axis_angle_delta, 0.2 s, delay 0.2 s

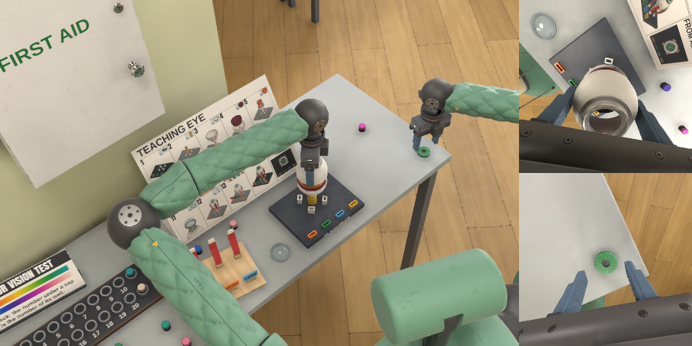R 705 -445 47, 1 0 -100, 0 -100 0, 57. L 675 -45 171, 0 0 -100, 86 -50 -1, 82. Base. Camera -231 373 1418, 60 -18 -78, -38 -92 -8

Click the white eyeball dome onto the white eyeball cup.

right position: 0.0 0.0 0.0
left position: 0.0 0.1 -2.4; rotation: -0.82 -0.40 0.40 0.1; gripper: 7.2
base: 0.0 0.0 0.0
